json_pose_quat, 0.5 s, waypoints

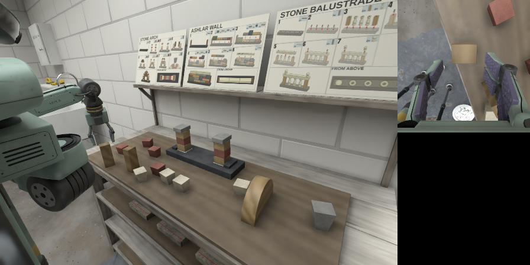R 478 339 162, 6 17 -98, 95 -32 0, 68. Base. Camera 136 -551 498, 70 61 -37, 63 -77 -7
{"arm": {"position": [0.478, 0.339, 0.162], "rotation": [0.052, -0.809, -0.581, -0.072], "gripper": 0.068}, "base": [0.000, 0.000, 0.000]}

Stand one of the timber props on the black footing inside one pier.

{"arm": {"position": [0.481, 0.344, 0.122], "rotation": [0.050, -0.806, -0.585, -0.071], "gripper": 0.054}, "base": [-0.001, 0.000, 0.000]}
